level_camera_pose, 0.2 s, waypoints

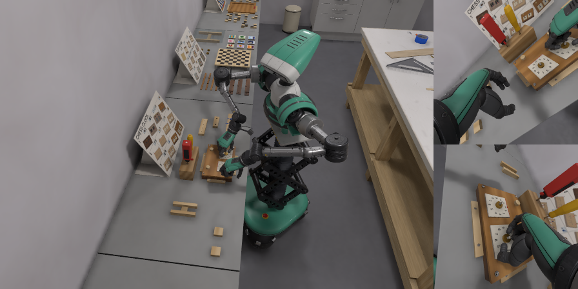R 59 1252 1269, -2 100 2, -70 0 -71, 14, tips 17 26 106, 17 68 108, 7 43 74, -10 40 66, -22 40 58. L 80 1161 1035, 0 100 0, 97 0 -25, 44, tips 15 -17 124, 24 -77 125, 7 -77 125, -10 -40 66, -21 -39 59. Base. Camera 2155, 0 68 73, 100 -1 0
R515813567498600502430500429014t500500500i500500500m500500500r500500500l500500500 L520790509500600500597500475044t500500500i500500500m500500500r500500500l500500500 B500500500

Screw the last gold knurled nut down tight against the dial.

R514813567498600501468500405014t501499500r500500499l501500501 Lt500499500i500501500
